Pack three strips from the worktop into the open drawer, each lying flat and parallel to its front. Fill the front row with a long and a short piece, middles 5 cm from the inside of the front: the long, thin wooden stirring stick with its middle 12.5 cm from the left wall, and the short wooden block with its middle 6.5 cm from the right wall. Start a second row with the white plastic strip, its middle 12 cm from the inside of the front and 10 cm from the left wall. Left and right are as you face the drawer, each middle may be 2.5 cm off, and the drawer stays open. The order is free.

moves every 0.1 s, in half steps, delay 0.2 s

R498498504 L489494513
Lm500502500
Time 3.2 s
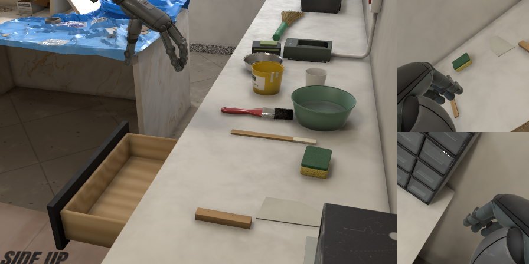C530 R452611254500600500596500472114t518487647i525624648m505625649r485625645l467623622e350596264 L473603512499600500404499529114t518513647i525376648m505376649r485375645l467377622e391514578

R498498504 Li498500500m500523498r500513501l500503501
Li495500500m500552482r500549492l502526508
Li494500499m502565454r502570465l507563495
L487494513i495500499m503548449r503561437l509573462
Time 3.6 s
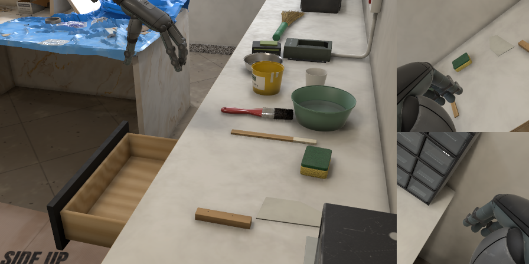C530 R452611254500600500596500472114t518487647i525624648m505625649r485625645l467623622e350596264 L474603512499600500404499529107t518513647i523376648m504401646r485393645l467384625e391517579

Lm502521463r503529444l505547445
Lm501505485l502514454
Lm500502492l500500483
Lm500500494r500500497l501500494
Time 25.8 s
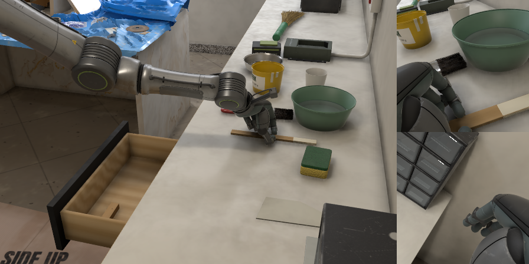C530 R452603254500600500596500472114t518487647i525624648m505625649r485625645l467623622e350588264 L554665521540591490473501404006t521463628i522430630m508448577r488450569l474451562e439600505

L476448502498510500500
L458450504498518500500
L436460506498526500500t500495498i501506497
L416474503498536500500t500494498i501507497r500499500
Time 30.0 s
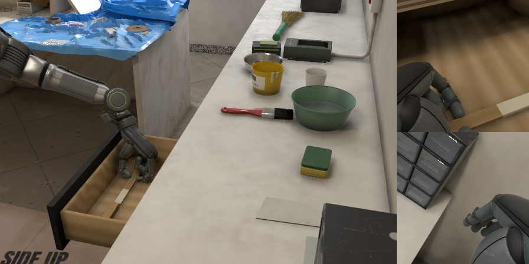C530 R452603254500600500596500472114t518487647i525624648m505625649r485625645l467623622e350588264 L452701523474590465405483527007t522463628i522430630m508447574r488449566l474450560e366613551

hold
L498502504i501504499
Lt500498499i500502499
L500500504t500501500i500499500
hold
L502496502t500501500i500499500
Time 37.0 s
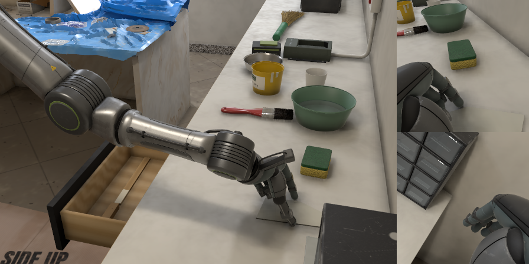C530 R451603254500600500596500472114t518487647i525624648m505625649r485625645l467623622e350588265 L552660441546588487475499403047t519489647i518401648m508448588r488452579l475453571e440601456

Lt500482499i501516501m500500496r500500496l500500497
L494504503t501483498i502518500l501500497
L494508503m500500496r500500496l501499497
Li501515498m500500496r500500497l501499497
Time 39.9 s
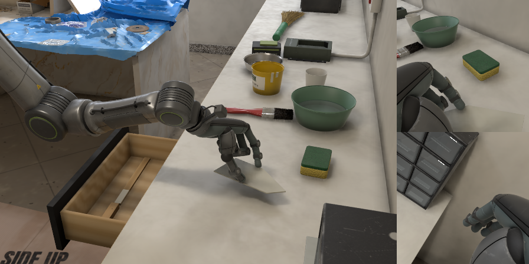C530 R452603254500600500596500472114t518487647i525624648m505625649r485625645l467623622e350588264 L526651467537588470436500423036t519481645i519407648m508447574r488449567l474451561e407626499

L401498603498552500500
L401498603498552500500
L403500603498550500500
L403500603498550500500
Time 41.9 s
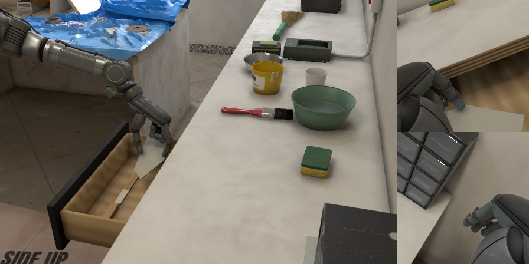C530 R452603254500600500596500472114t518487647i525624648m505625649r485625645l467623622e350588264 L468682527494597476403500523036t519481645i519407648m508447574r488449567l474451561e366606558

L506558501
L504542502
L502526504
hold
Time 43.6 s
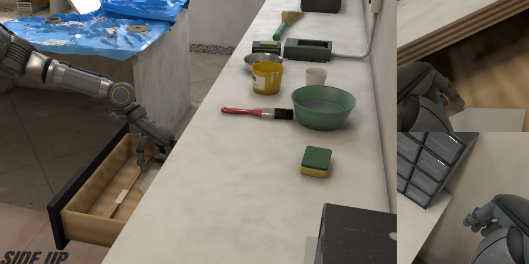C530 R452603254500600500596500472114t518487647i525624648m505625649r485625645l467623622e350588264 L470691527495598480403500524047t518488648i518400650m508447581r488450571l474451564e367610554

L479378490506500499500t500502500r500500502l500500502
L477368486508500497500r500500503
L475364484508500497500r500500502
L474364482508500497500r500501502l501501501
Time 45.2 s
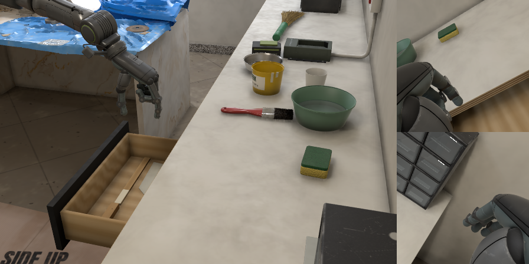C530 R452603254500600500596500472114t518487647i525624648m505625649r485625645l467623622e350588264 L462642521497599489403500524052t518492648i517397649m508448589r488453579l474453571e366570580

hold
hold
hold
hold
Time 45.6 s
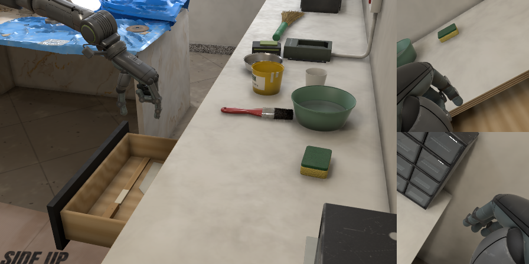C530 R452603254500600500596500472114t518487647i525624648m505625649r485625645l467623622e350588264 L462642521497599489403500524052t518492648i517397649m508448589r488453579l474453571e366570580

done
